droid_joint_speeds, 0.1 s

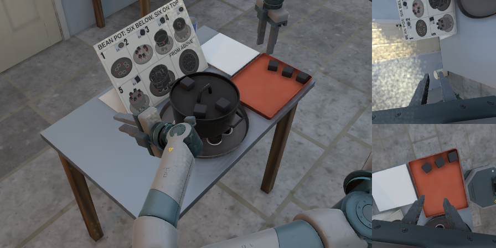R joints 112 44 -104 92 -74 91 -20, 637 -292 177, 0 0 -100, -91 41 0, 54. L joints 103 65 -100 128 31 -64 -10, 703 331 228, 91 0 -41, -41 0 -91, 28. Torso joints 567. Base. Camera 72 769 1040, 45 -50 -74, -75 -67 0

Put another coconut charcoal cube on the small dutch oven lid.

[-0.19, 0.27, -0.14, -0.07, -0.20, -0.20, 0.73, 0.58, 0.00, 0.00, 0.00, 0.00, 0.00, 0.00, 0.00, 0.78, 0.000, 0.000, 0.000, 0.00]
